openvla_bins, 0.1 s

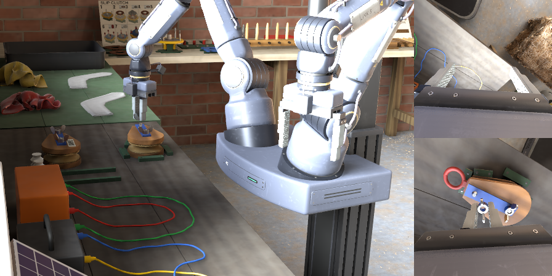R -219 -71 2243, -3 96 29, 74 22 -64, 20. L 203 18 1372, -3 96 29, 76 21 -61, 110. Base. Camera 695, 3 -96 -29

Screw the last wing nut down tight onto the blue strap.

128 127 133 128 128 128 2 128 128 128 128 128 128 255 128 128 128
